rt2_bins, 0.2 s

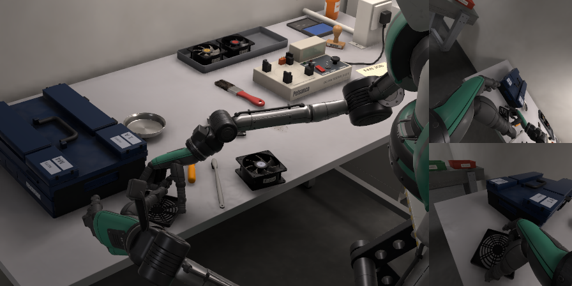R 563 -209 20, 13 52 -84, 97 -24 1, 72, tips 15 -12 123, 15 106 124, 6 43 74, -9 41 66, -21 39 60. L 561 95 252, -6 -99 -15, -95 1 30, 96, tips 15 12 123, 21 -106 124, 4 -106 125, -13 -107 122, -28 -104 102. Camera 350 1046 965, 6 -85 -53, -99 -10 4

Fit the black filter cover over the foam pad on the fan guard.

0 128 128 125 128 128 128 64 128 128 128 128 128 128 128 128 128 128 128 128 128 128 128 128 128 128 128 128 128 0 128 128 128 128 128 128 128 128 128 128 128 128 128 128 128
